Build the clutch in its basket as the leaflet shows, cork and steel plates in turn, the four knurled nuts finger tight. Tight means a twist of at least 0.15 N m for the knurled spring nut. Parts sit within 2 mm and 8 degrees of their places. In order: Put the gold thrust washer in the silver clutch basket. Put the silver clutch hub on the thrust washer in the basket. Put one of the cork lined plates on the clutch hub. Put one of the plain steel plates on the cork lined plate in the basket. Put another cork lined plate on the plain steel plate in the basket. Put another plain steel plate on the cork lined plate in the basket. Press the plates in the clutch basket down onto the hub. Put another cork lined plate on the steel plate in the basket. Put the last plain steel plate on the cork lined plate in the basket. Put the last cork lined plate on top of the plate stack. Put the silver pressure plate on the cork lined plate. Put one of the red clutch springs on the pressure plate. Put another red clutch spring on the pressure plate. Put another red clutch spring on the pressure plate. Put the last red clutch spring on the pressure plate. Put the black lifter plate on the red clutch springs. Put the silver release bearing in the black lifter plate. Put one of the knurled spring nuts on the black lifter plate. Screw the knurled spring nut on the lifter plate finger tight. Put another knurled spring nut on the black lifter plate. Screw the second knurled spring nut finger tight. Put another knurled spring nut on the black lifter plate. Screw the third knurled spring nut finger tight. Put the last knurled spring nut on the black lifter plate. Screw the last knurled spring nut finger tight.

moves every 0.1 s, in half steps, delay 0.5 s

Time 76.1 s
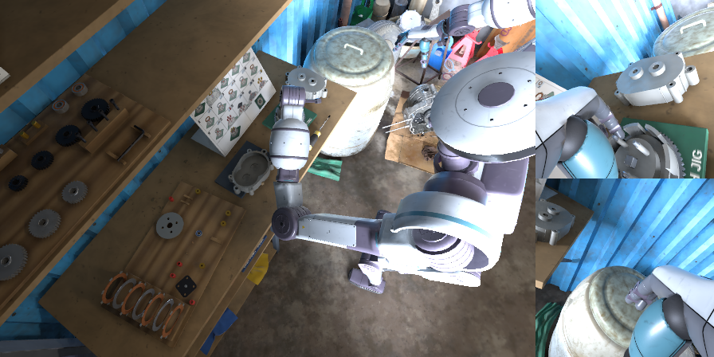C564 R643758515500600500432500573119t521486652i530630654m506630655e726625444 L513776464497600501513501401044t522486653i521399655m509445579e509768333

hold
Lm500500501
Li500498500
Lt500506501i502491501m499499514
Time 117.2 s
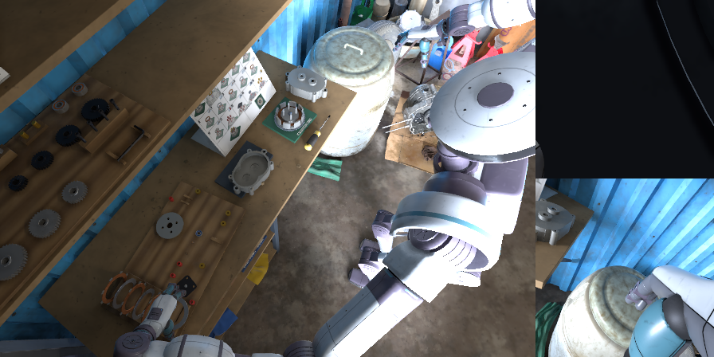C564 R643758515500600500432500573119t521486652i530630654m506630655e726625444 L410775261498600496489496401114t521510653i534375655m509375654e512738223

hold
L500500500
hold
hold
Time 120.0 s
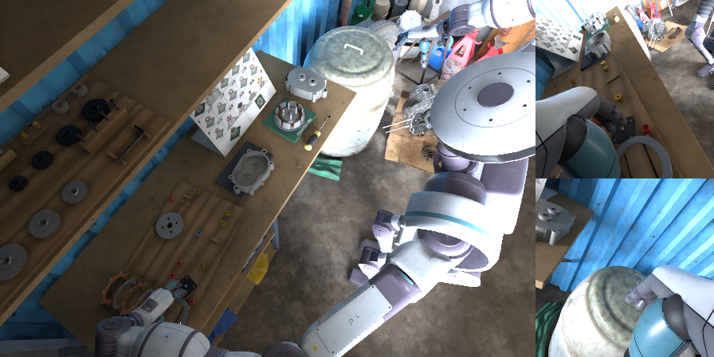C564 R643758515500600500432500573119t521486652i530630654m506630655e726625444 L405776264496600492460492409114t521510653i534375655m509375655e500706227

L500538502
L498532500
L498528500e495504507
L500524500
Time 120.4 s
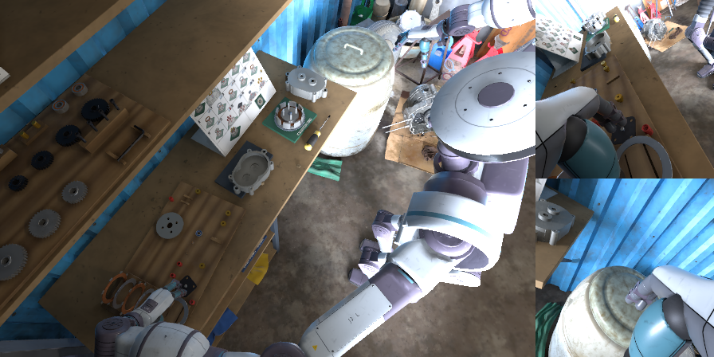C564 R643758515500600500432500573119t521486652i530630654m506630655e726625444 L405776264496600493460492409114t521510653i534375655m509375654e500704227

L500514500
hold
hold
L500506498t501499501
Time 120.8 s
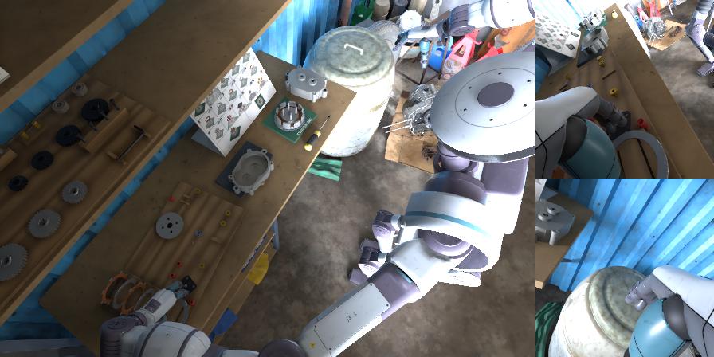C564 R643758515500600500432500573119t521486652i530630654m506630655e726625444 L405783264497600493460492409114t521510653i534375655m509375654e499707228

Lt500497501i500501500m500502500
Lt500495500i500504500m500505500
hold
Lt501500500i500504500m500505500
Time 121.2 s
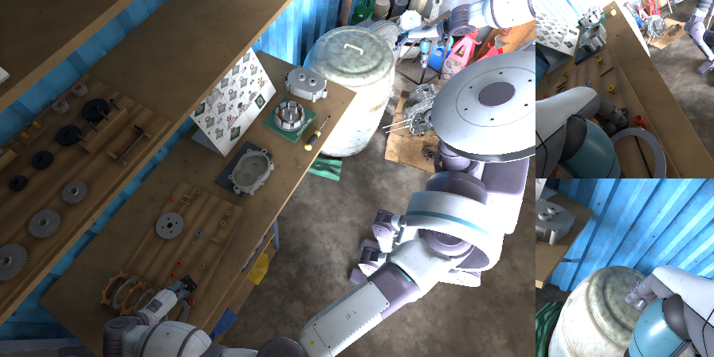C564 R643758515500600500432500573119t521486652i530630654m506630655e726625444 L405785264496600492460491409115t521510653i534375655m509375654e499707229

Li500504500m500505500
Lm500505500
Li500503499m500505500
Li500503499m500505500
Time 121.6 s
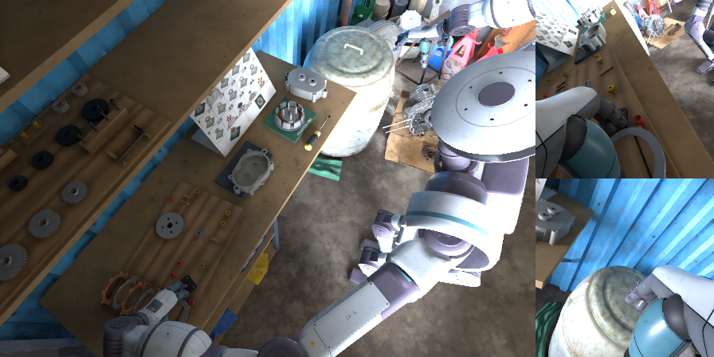C564 R643758515500600500432500573119t521486652i530630654m506630655e726625444 L405785264496600492460491409111t521509653i533378655m509378654e499707229

Li500504500m500505500
Li500506500m500505500
Li500506500m500505500
Li500505500m500505500
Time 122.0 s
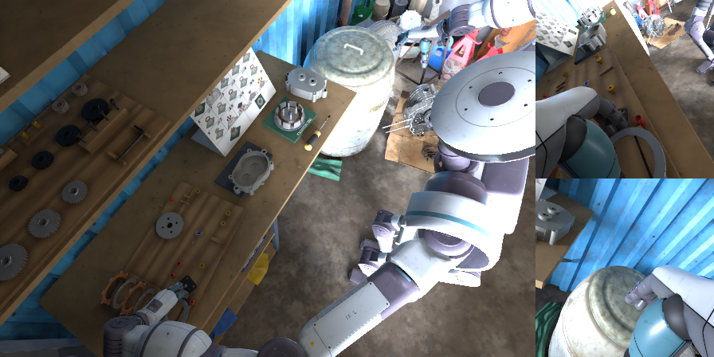C564 R643758515500600500432500573119t521486652i530630654m506630655e726625444 L405786264496600492460491409107t521510653i533383655m509384654e499707229

Li500506500m500499500
Lt500496501i500502500m500501500
Lt500489502i500504500m500503499
Lt500483503i500506500m500507499
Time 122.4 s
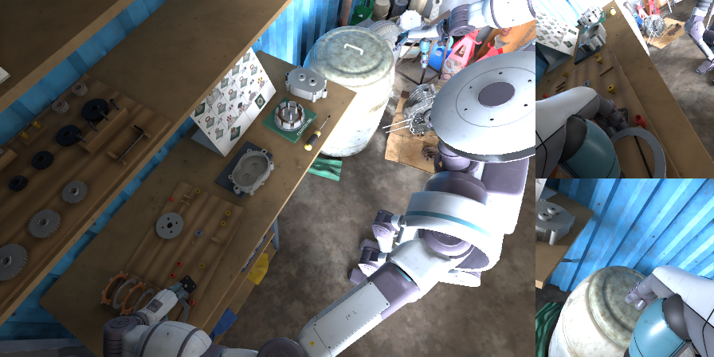C564 R643758515500600500432500573119t521486652i530630654m506630655e726625444 L405786264496600492460491409101t521510653i533389654m509390654e499707229

Lt501481503i500507500m500507499
Lt502482503i500508500m500507500
Lt502484502i499507500m500507500
L500506500i499508500
hold
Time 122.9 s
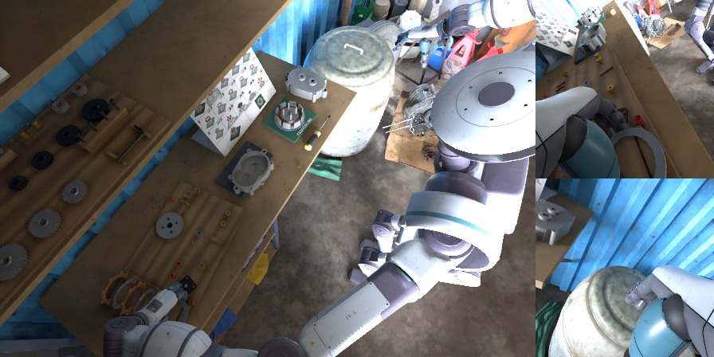C564 R643758515500600500432500573119t521486652i530630654m506630655e726625444 L405786264496600492460491409096t521509653i533392654m509393654e499707229

Lt502491501i500505500m500503499
L500504498t502496501i500502501m500501500
L500500498
L500496498
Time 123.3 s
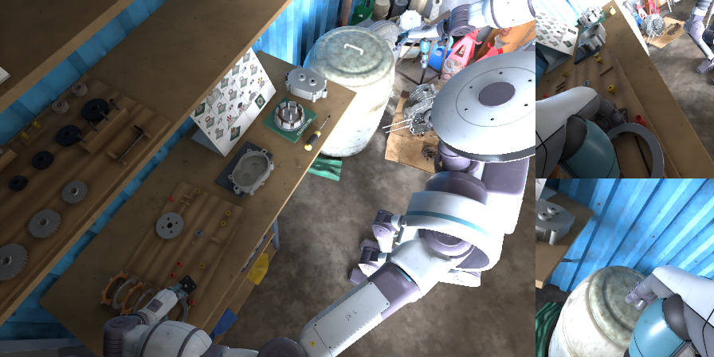C564 R644758515500600500432500573119t521486652i530630654m506630655e726625444 L405785264496600491460490409087t521504654i534396654m509397654e499707229

L499494496i499504500m500501500
L501490496t500495501
L504488497t500495500
L506486497t500495500m500502499
L506484497t500496500i500503500m500503500
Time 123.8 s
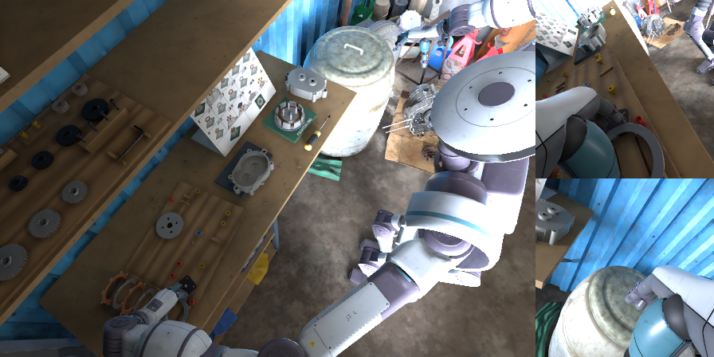C564 R643758515500600500432500573119t521486652i530630654m506630655e726625444 L405785264496600492459491409088t521504654i534395655m509397654e499707228

L508480497t500495500i500504500m500504500
L508478497t500506499i501501500m500501501
L508480497t500504498i501503499m500503500
L504488499t500502499i501505500m500505500
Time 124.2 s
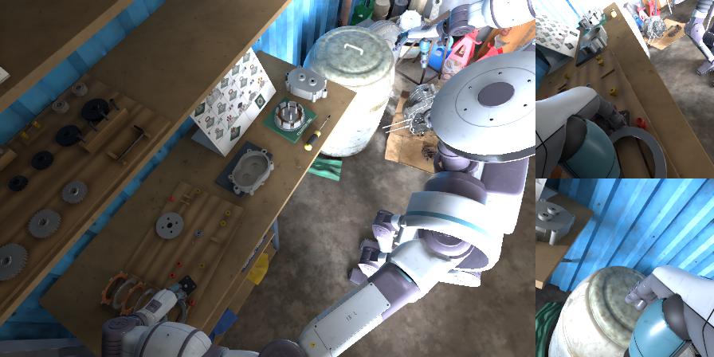C564 R643758515500600500432500573119t521486652i530630654m506630655e726625444 L405783264496600492460491409082t522500655i533397655m509397655e499706228

Li500505500
Lt500495500i500505500m500505500
Lt500495500i500505500m500505500
L500500500t499498500i499499501m499506499
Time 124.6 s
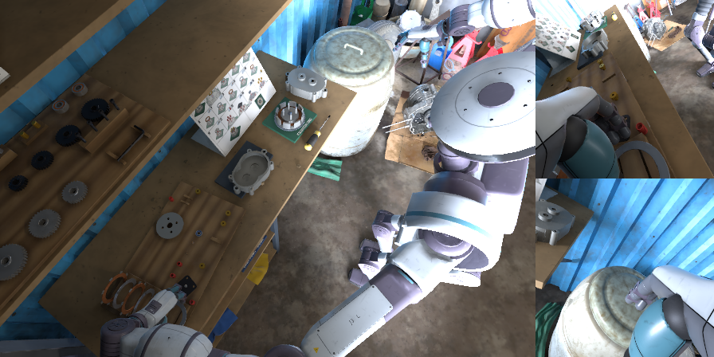C564 R643758515500600500432500573119t521486652i530630654m506630655e726625444 L407780263496600493460492409073t522494655i533401655m509400654e501705225

Lt500505500i497487502m498519488
Lt500512500i493474501m498532467
Lt500516499i492472499m500530453
Lt500511499i493477496m501518458
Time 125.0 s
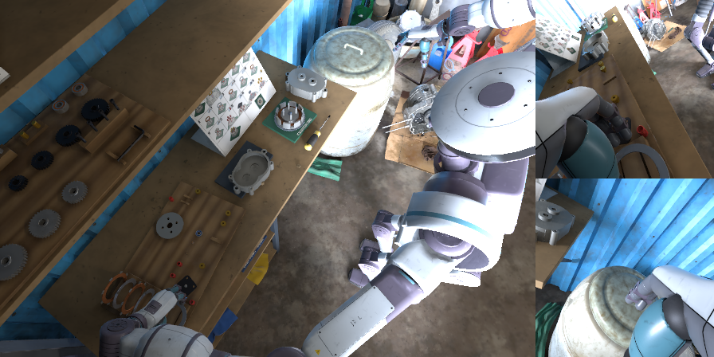C564 R643758515500600500432500573119t521486652i530630654m506630655e726625444 L408777263496600493460492409072t522497653i534406655m509405654e501705225

Lt500508499i494488497m501504475
Lt500504499i496493498m501503490
Lm500501493
Lt500495501i499500500m500501495
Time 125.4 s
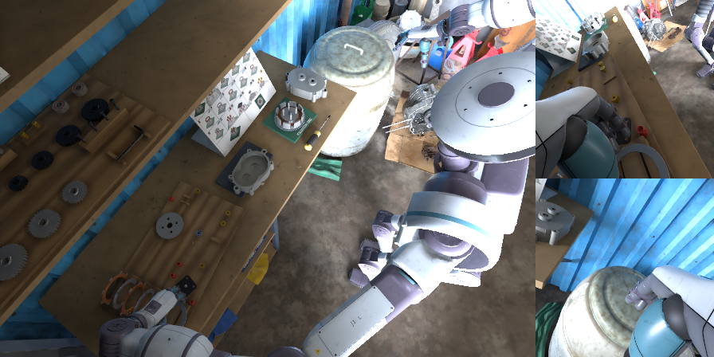C564 R643758515500600500432500573119t521486652i530630654m506630655e726625444 L407777263496600493460492409066t521497654i532400656m508420647e501705225

L500500498t500491501i500503501
L500500498500498500500t500488501i500506501
L499500496500496500500t500489500i500509501
L497502494500496500500t500489500i500510500
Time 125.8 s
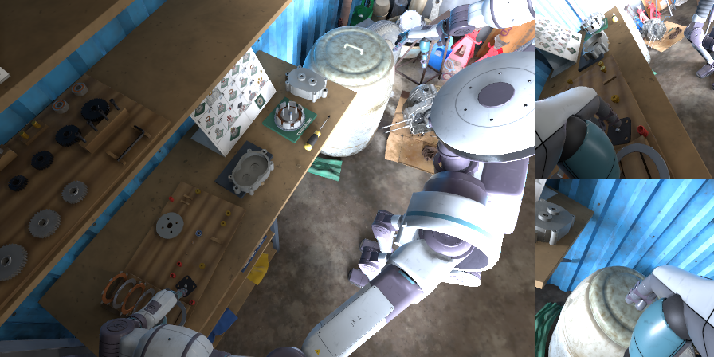C564 R643758515500600500432500573119t521486652i530630654m506630655e726625444 L407777263496600493460492409084t521512652i522371653m508445598e501705225

L497502492502494500500t500489500i500510500
L497502494502494500500t500490499i500510500
L497500492502494500500t501490494i500510500
L497500492500492500500t502489486i500511495
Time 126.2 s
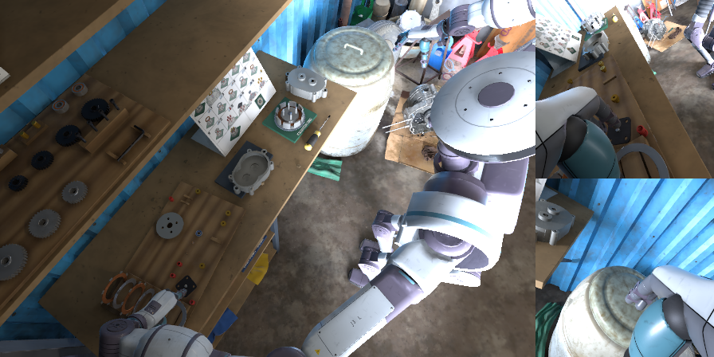C564 R643758515500600500432500573119t521486652i530630654m506630655e726625444 L407777263496600493460492409073t522504653i522375654m508446593e501705225

L496500489500490500500t502489482i501511489
L496502489502490500500i502510484
L496502489502490502500t501494493i503509486
L496502489502490502500t500493497i502509491
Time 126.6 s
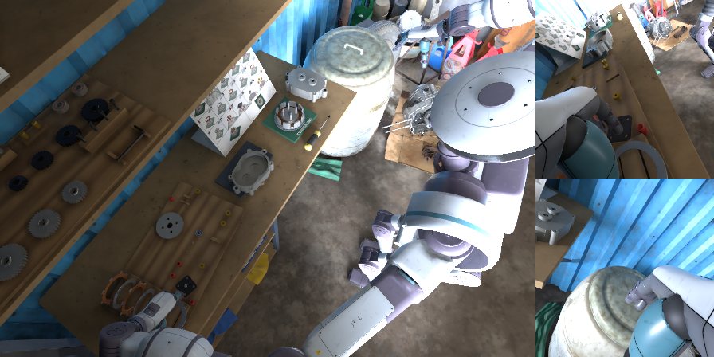C564 R643758515500600500432500573119t521486652i530630654m506630655e726625444 L407778262497600493464493407053t522491653i522388655m508446593e502705224

L496500489502490500500t500490499i502509497
L494502487502488500500t500493499i501506499
L494502487502488500500i501505500
L496502487502488500500t500499500i500505500
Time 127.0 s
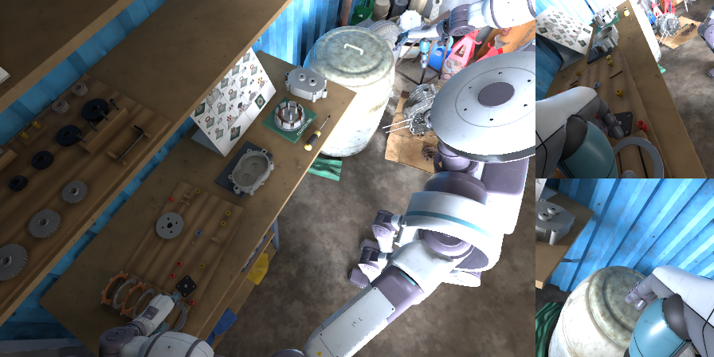C564 R643758515500600500432500573119t521486652i530630654m506630655e726625444 L406778260498600493469493405033t524478638i522402647m508446593e502705223

L496502487502490500500t500501500
L496502487502490500500t500499500
L496502489502488500500t500501500
L494502487502488500500t500499499i500503499m500500499
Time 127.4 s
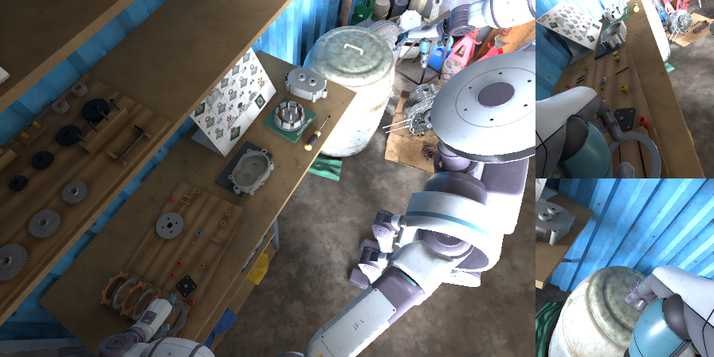C564 R643758515500600500432500573119t521486652i530630654m506630655e726625444 L405778257498600495477495403017t524468633i525414635m508446593e504705222

L494502487502488502500t500499500i500501500
L496502489502490502500i500502500
L496502489502490500500i500499500
L496502487502488500500t500499500m500500501
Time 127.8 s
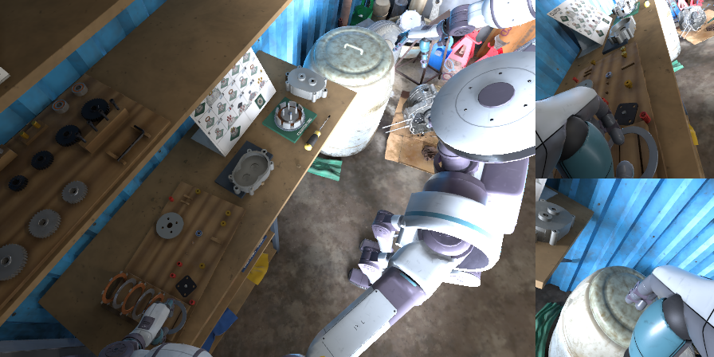C564 R643758515500600500432500573119t521486652i530630654m506630655e726625444 L404779255499600496484496401014t524467633i526419635m508446593e504706221

L496502487502488500500
L496502489502490500500
L496500491502492500500
L496500491500492500500
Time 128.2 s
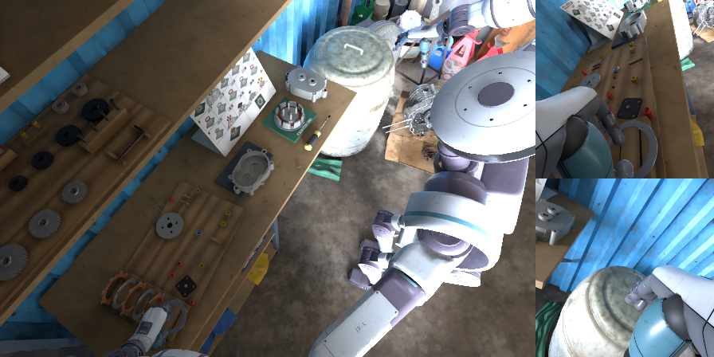C564 R643758515500600500432500573119t521486652i530630654m506630655e726625444 L403779252499600498493498400012t524466633i526420635m508446592e506706219

L496500491500492500500
L497502492500492500500
L497502492502494502500
L497500494502496502500
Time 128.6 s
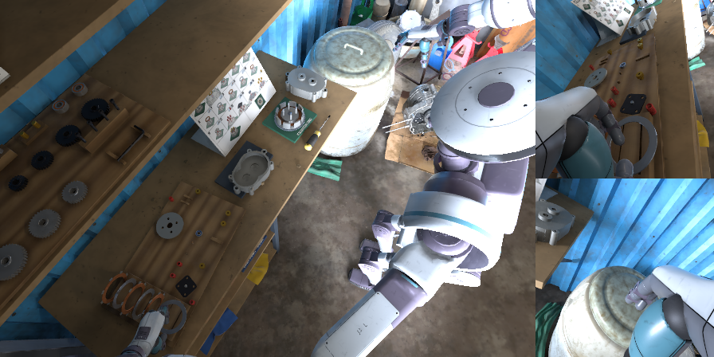C564 R643758515500600500432500573119t521486652i530630654m506630655e726625444 L402779250500600499501499400012t524465633i526420635m508446593e507706218

L499500496500496500500
L500500498500496500500
L500502498
hold
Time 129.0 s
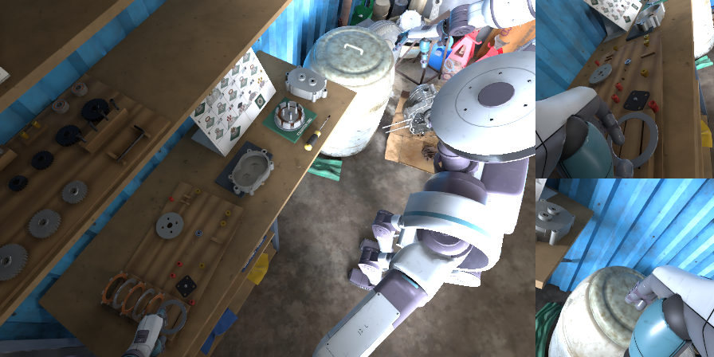C564 R643758515500600500432500573119t521486652i530630654m506630655e726625444 L401779248500600499506499400012t524465633i526420635m508446593e507706217

hold
hold
L505514505500504500500
L508530509500508500500e495502507
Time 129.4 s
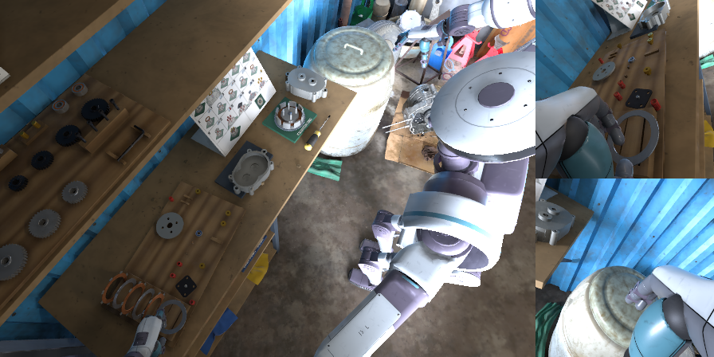C564 R643758515500600500432500573119t521486652i530630654m506630655e726625444 L401780247500600500510500401012t524465633i526420635m508446593e508706216

L508536509500508500500
L505532507500506500500
L505530503
L502524500
L500514498
